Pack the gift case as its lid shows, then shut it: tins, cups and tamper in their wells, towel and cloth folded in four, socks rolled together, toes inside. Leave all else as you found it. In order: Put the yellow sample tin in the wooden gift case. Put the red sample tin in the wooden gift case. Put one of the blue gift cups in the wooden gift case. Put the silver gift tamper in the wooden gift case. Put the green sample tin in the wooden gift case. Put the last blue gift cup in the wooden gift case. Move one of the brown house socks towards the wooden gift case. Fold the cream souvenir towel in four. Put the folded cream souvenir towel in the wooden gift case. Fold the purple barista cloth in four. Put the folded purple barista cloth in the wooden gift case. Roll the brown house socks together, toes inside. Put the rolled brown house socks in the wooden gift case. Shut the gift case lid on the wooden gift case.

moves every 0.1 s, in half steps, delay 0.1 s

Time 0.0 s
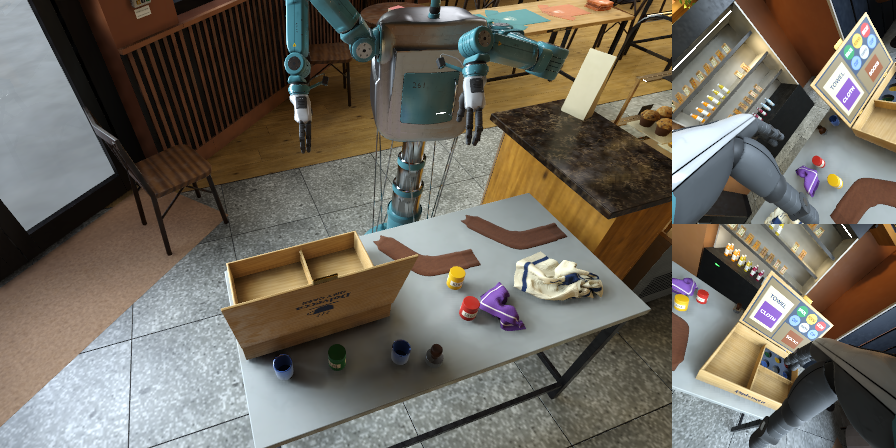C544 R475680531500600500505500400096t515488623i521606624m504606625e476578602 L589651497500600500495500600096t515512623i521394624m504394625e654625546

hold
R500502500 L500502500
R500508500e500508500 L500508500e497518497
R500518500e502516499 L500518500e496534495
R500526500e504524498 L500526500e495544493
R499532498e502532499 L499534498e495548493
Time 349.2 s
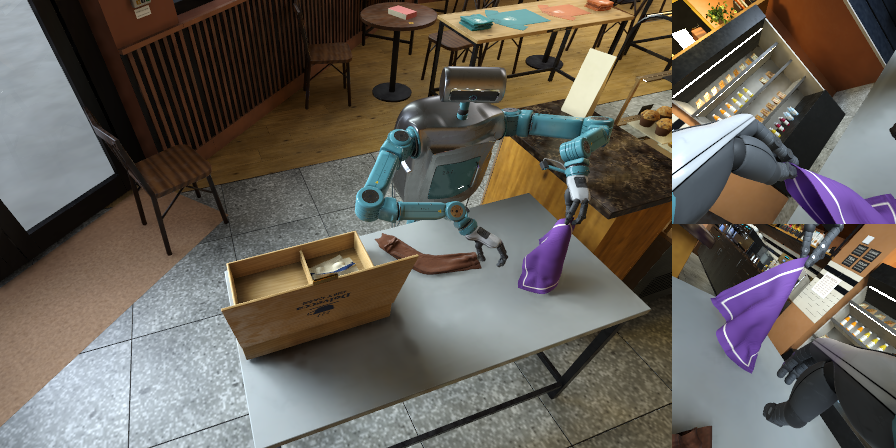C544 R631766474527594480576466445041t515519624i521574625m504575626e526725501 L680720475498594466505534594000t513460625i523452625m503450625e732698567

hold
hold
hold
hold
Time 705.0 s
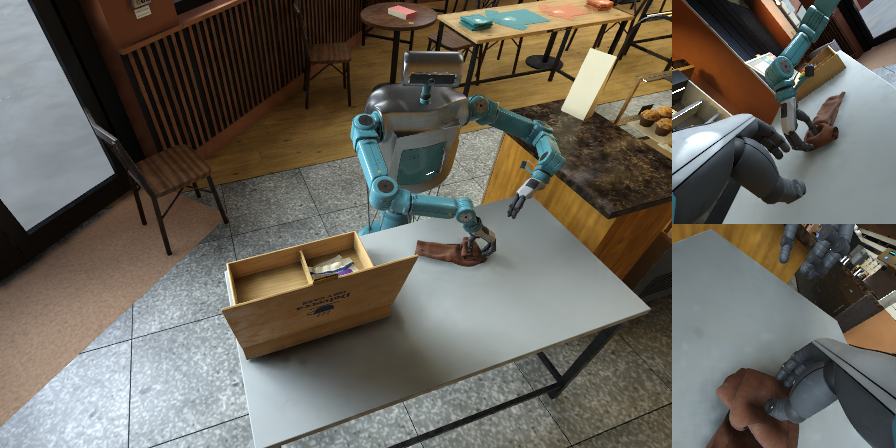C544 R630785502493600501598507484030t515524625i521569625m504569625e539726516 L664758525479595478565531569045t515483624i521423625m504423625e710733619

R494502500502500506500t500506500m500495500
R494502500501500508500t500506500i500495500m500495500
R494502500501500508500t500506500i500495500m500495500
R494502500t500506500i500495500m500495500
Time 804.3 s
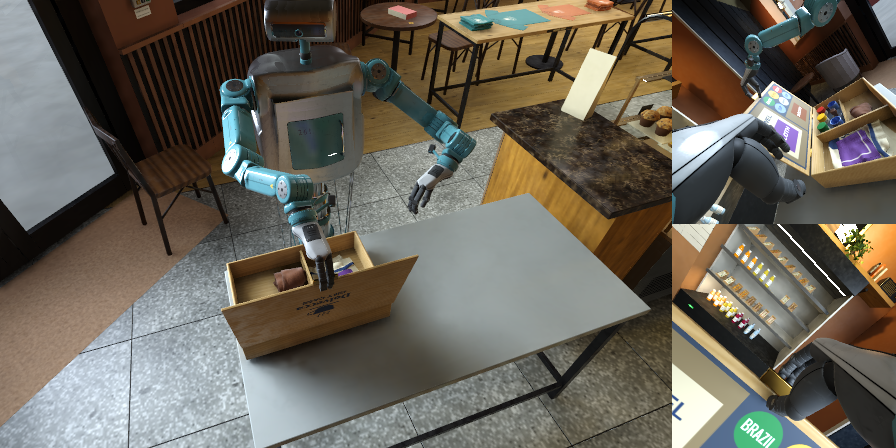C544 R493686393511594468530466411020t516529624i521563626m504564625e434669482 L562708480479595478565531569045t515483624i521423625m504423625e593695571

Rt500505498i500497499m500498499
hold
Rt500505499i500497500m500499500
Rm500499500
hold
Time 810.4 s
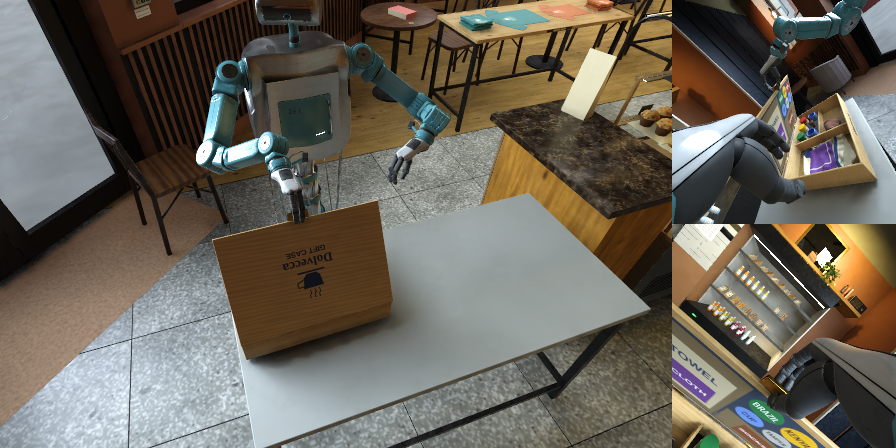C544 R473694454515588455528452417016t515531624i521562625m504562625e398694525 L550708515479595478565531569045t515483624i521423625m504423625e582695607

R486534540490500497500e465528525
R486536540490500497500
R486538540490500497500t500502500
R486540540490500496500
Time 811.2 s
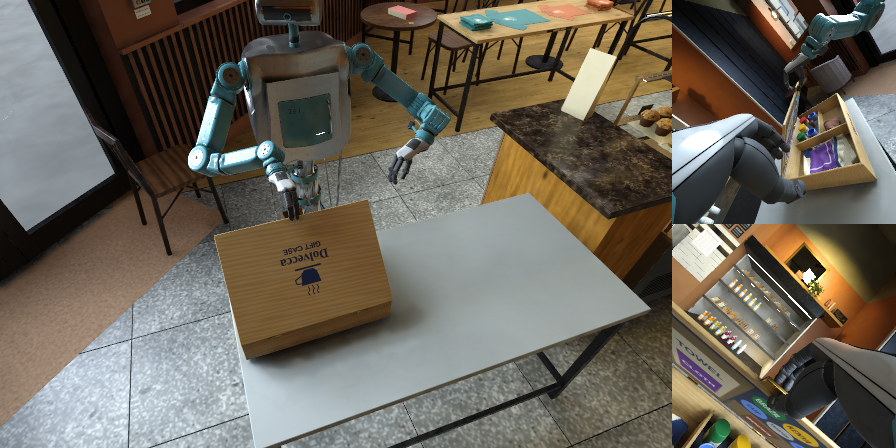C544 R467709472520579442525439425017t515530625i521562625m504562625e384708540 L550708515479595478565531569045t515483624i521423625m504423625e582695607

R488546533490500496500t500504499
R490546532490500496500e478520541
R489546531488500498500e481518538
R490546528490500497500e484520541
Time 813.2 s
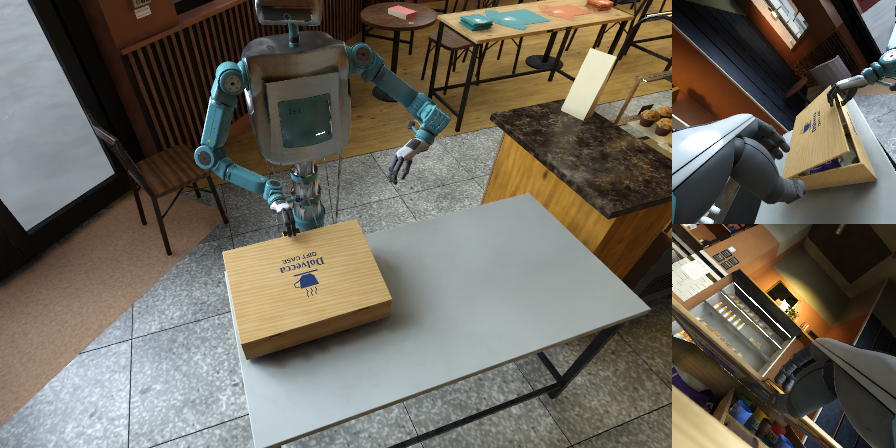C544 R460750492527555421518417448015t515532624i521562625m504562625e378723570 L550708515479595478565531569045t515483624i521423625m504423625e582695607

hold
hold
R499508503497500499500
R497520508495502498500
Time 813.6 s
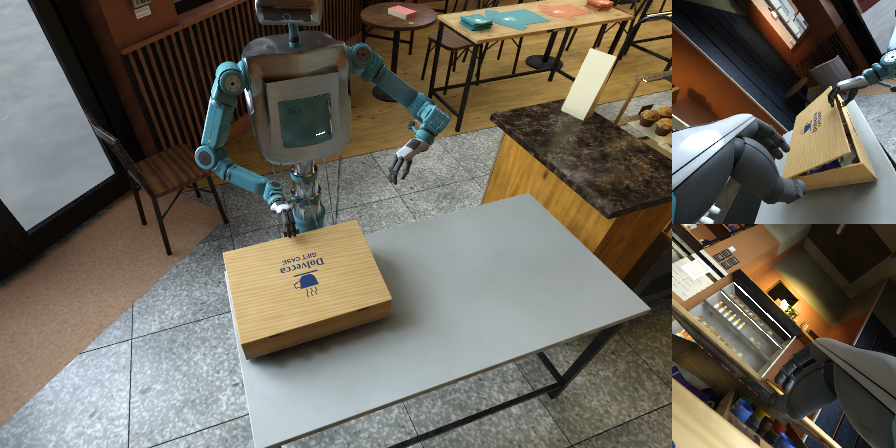C544 R460751492527556421518417447016t515531624i521562625m504562625e378723570 L550708515479595478565531569045t515483624i521423625m504423625e582695607

R497528508495502498500
R497528508495500498500
R497526508493500499500t500503499
R499528507493500499500
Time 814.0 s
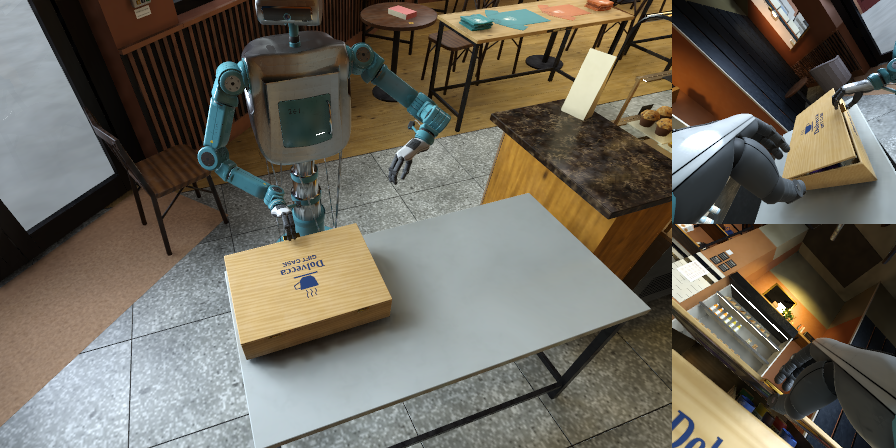C544 R459757494527551419516414451016t516531624i521562625m504562625e380724571 L550708515479595478565531569045t515483624i521423625m504423625e582695607

R500526504495500498500
R499522503t499503500
R499520503497500499500
R499516503
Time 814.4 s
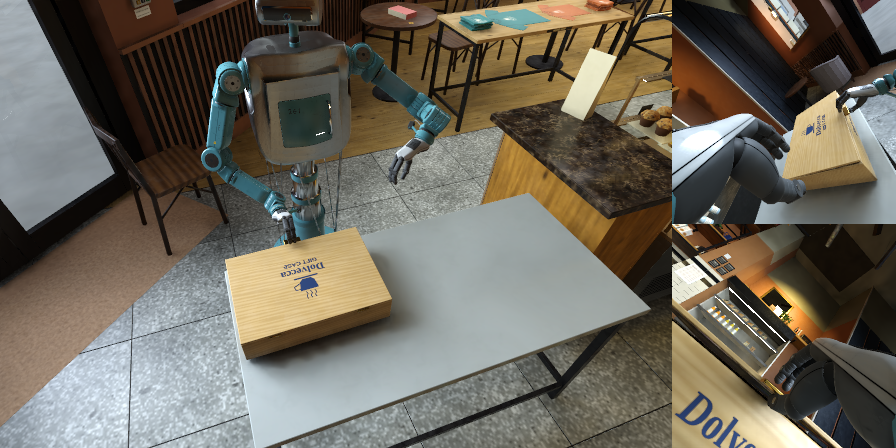C544 R459762494528548417515412454016t515531624i521562625m504562625e383725571 L550708515479595478565531569045t515483624i521423625m504423625e582695607

R499512503
R500510500500500500500
R500508500
R500506500t500503499
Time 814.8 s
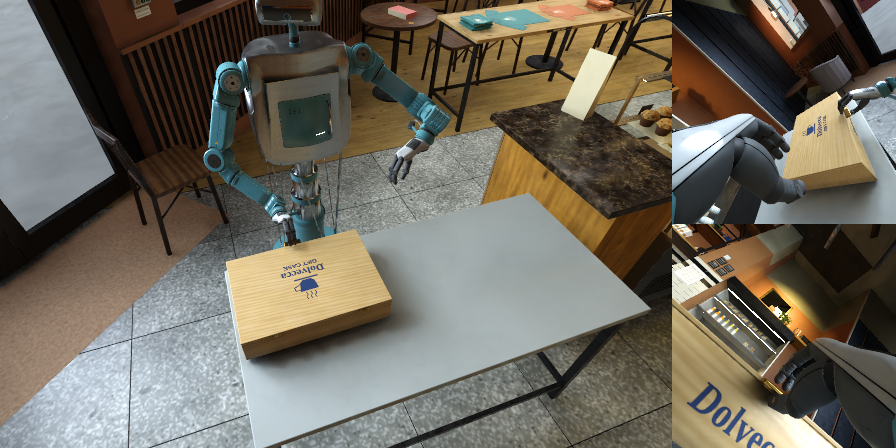C544 R459765495528547416515412456016t515531625i521562625m504562625e385726571 L550708515479595478565531569045t515483624i521423625m504423625e582695607

hold
hold
hold
R496500502t500494500i500505500m500506500
R495500504t500486500i500511500m500511500
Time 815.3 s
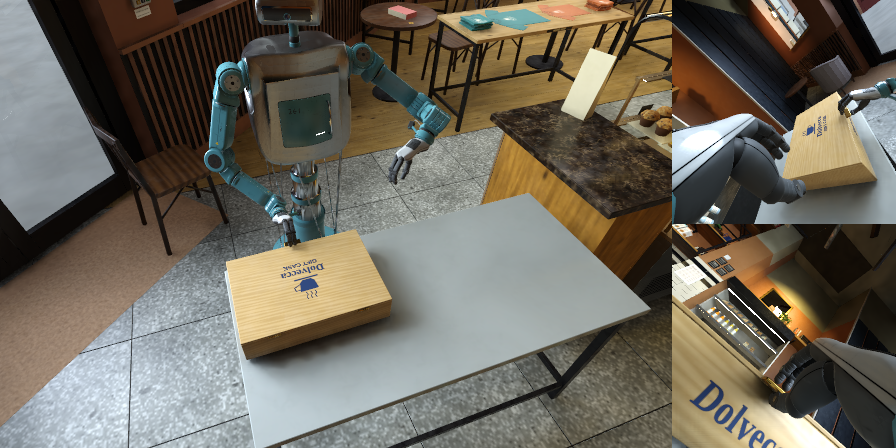C544 R459766495528547416515412456014t515534624i521562625m504562625e386726571 L550708515479595478565531569045t515483624i521423625m504423625e582695607

R495500509t500481500i500516500m500516500
R495498513t500481500i500517500m500517500
R493498520t500482500i500518500m500518500
R491498525t500483500i500516500m500516500
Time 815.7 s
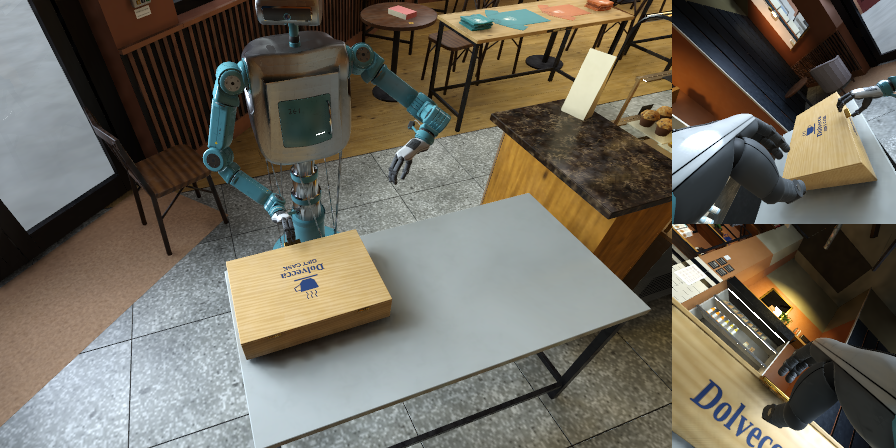C544 R458765497528547416515412456052t515513624i521581625m504581625e384726572 L550708515479595478565531569045t515483624i521423625m504423625e582695607

R489496531501500502500
R488494535503500501500
R488486535504500500500
R490482532505500502500
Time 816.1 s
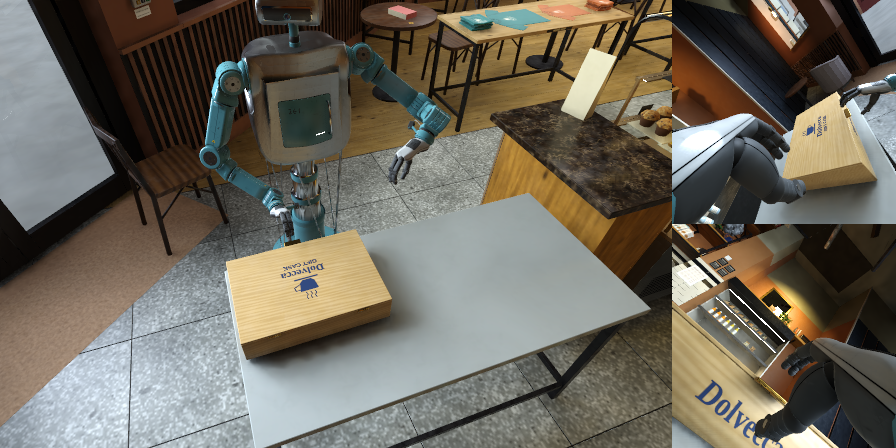C544 R455764504528548417515412454079t515499624i521594625m504594625e380726575 L550708515479595478565531569045t515483624i521423625m504423625e582695607

R490476528505500502500
R491470525508500503500e466486507
R492464523510500503500e466484507
R494464518508500503500
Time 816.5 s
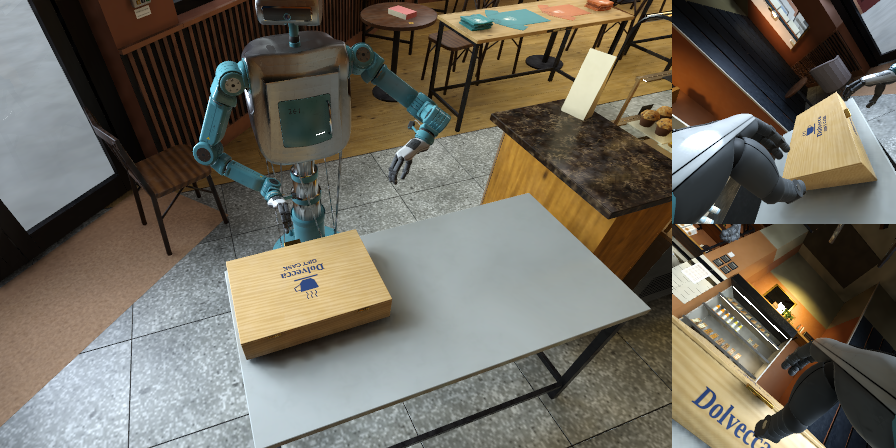C544 R453759510527553420517415449080t515499624i521594625m504594625e373723579 L550708515479595478565531569045t515483624i521423625m504423625e582695607

R496466512505500502500
R497470508504500500500
R498478505
R499486503
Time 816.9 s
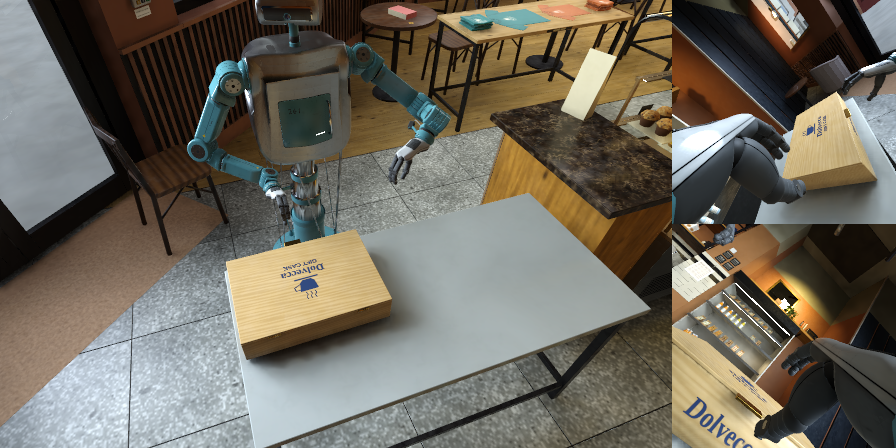C544 R452752513526557422518418446080t515499624i521594625m504594625e368721580 L550708515479595478565531569045t515483624i521423625m504423625e582695607

hold
hold
R500500500
hold
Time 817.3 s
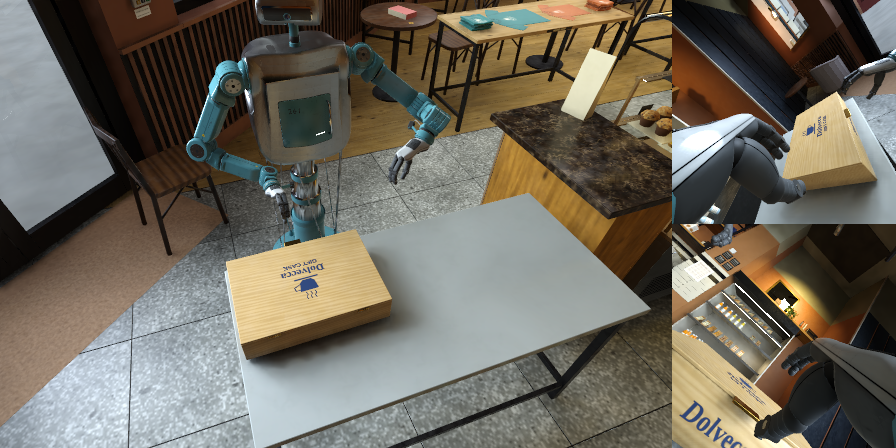C544 R452751513526557422518418446080t515499624i521594625m504594625e368720581 L550708515479595478565531569045t515483624i521423625m504423625e582695607

hold
hold
hold
hold
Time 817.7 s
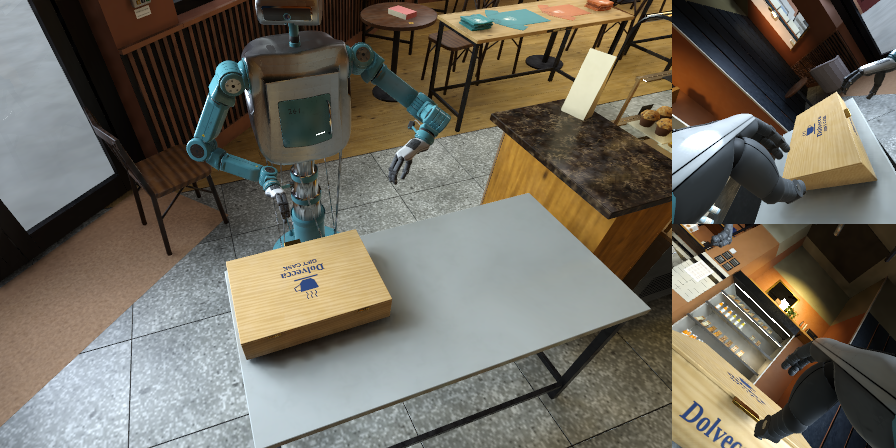C544 R452751513526557422518418446080t515499624i521594625m504594625e368720581 L550708515479595478565531569045t515483624i521423625m504423625e582695607

hold
hold
hold
hold
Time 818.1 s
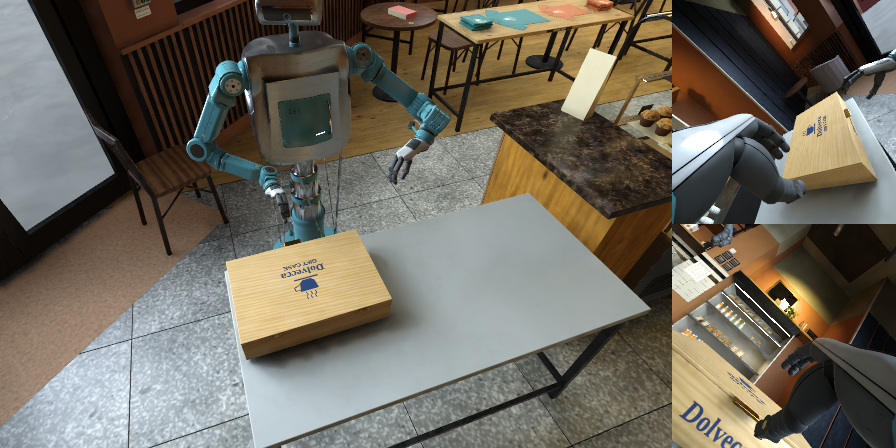C544 R452751513526557422518418446080t515499624i521594625m504594625e368720581 L550708515479595478565531569045t515483624i521423625m504423625e582695607

done
